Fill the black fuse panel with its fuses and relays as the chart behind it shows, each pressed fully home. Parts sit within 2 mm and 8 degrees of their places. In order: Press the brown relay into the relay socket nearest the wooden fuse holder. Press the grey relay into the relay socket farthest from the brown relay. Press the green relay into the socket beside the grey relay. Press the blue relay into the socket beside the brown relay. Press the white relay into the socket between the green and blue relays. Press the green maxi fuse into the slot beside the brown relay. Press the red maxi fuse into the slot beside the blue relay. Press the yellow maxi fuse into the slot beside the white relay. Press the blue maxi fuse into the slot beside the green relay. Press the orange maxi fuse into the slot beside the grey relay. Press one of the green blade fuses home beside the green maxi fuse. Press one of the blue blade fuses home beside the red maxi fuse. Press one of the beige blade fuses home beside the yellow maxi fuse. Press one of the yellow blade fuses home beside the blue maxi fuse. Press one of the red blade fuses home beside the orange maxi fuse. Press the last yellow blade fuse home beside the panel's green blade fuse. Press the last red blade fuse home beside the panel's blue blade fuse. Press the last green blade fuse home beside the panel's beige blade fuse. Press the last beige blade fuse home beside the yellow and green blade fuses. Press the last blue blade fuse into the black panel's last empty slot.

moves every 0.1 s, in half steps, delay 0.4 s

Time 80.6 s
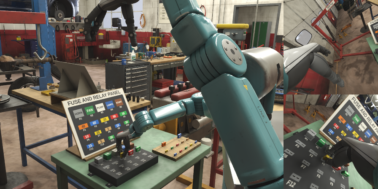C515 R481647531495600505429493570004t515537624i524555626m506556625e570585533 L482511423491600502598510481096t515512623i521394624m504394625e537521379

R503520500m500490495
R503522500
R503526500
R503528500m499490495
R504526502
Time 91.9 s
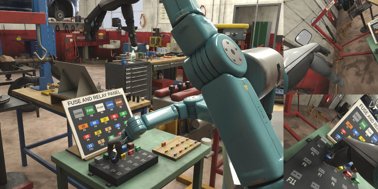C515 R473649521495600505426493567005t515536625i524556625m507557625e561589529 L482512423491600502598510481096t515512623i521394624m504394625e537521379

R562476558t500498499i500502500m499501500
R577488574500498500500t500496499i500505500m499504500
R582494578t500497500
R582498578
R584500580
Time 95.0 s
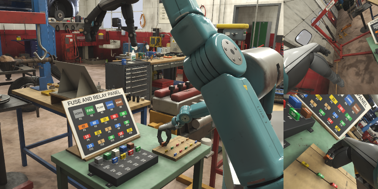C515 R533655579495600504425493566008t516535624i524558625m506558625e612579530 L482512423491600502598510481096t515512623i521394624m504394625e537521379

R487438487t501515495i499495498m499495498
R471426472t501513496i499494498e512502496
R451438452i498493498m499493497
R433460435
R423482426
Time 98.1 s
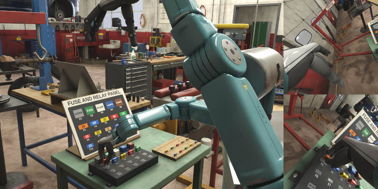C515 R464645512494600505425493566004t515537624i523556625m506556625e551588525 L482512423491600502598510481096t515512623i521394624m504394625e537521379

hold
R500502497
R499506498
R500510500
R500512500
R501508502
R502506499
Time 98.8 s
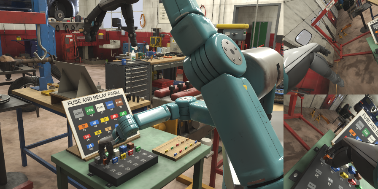C515 R464645512494600505425493566004t515537624i523556625m506556625e551588525 L482512423491600502598510481096t515512623i521394624m504394625e537521379

hold
hold
R500510500t501515495i499491497m500493497
R501514502t501520492i498489495m500491495
R501520502t502521492m500490495
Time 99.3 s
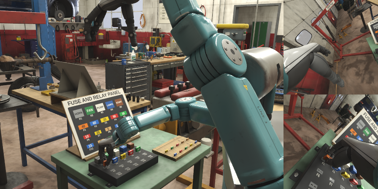C515 R464647511494600505425493566004t515537624i523556625m506556625e551589525 L482512423491600502598510481096t515512623i521394624m504394625e537521379

R501522502i497489495
R503524500i498489496
R503526500
R503526500
hold
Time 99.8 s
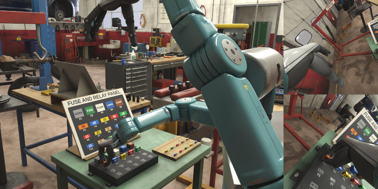C515 R464648511494600505425492566003t515537624i523555625m507556624e551590525 L482511423491600502598510481096t515512623i521394624m504394625e537521379

R503518500
hold
Rt501516494i498491497m499493497
R501510502t500506498i499497499m499497499
R501502504t500499500i500501500m500501500
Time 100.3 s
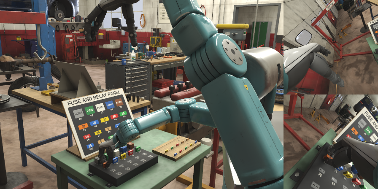C515 R464649511493600505425492566003t515537624i524555625m507556624e551591525 L482511423490600502598510481096t515512623i521394624m504394625e537521379

R500498503t500499500i500501500m500501500
R500494503t500498500i500502500m500502500
R502478503t500498500i500502500m500502500
R512464509t500496500i500505500m500504500
R541464524t500496500i500505500m500504500
R570476542t500498500m500504500
R589486553t500499500
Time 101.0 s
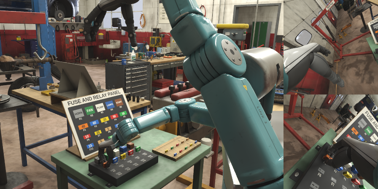C515 R464649512495600505425493566008t515535624i524557626m507558625e551590525 L482512423491600502598510481096t515512623i521394624m504394625e537521379

R594496557m499501501
R597500557
R597500557
R595500558
R595502558
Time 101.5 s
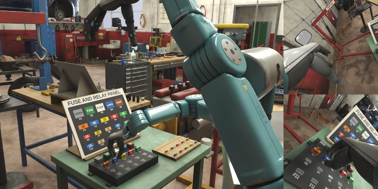C515 R477642520494600505425492566017t515531624i524563625m507563625e565587531 L482512423491600502598510481096t515512623i521394624m504394625e537521379

R597502557
R595500555
R597500557e599482475
R595500558499498498500e594486468
R595500558
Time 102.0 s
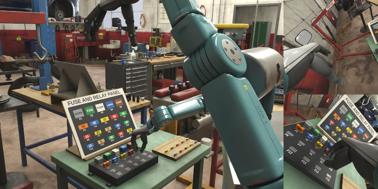C515 R505642536494600505425492566017t515531624i524563625m506563626e599581534 L482512423491600502598510481096t515512623i521394624m504394625e537521379

R597500557
R597500557
R595500558
R595502558
R594506557e540476467
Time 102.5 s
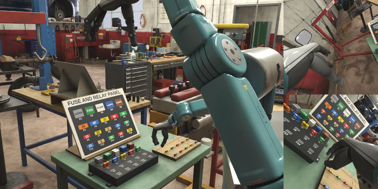C515 R527642550495600504424493565017t515531624i524563625m506563626e619577527 L482512423491600502598510481096t515512623i521394624m504394625e537521379

R585524551
R570542542
R542550526
R517544509
R501526502
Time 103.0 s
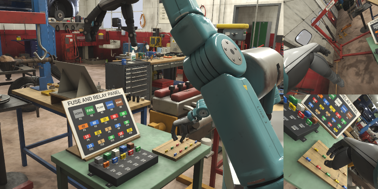C515 R553642565495600504424493565017t515531624i524563625m506563626e634569517 L482512423491600502598509481096t515512623i521394624m504394625e537521379

R500508500
hold
hold
R498506501
R498514501500502500500t500502500i500497500m500497500
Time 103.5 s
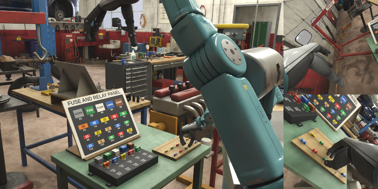C515 R562652571495600504424493565017t515531624i524563625m506563626e634569517 L482512423491600502598510481096t515512623i521394624m504394625e537521379

R498516501t500504500i500495500m500494500
R500512503i500495500
Rt500504501i500494500m500494500
R500502500t500504501i500494500m500494500
Rt500504500i500494500m500494500
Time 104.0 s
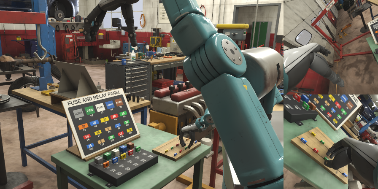C515 R562654571495600504425493566015t515532624i524562626m506562626e634570518 L482512423491600502598510481096t515512623i521394624m504394625e537521379

Rt500506499i500495499
Rt500506498i499498499m500498498
R500498500t501511496i498497498m500496497
R500484500t501515494i498494497m500494496
R495468496t501514495
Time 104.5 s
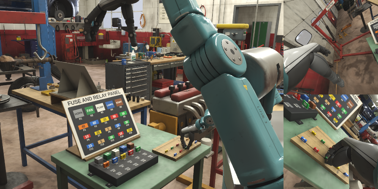C515 R562655571495600504425493566002t515536625i525554626m506553626e634571518 L482512423491600502598510481096t515512623i521394624m504394625e537521379

R476454488
R450448478m499493497
R427462468
R413480458e474528525
R407492458
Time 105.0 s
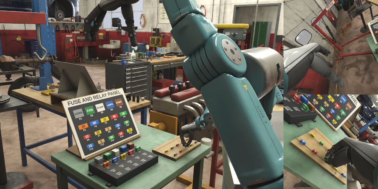C515 R561651571495600504425493566000t515538624i524553625m507553625e634570517 L482512423491600502598510481096t515512623i521394624m504394625e537521379

R407498458
R406500456
R406500456
R408500455
R409500457
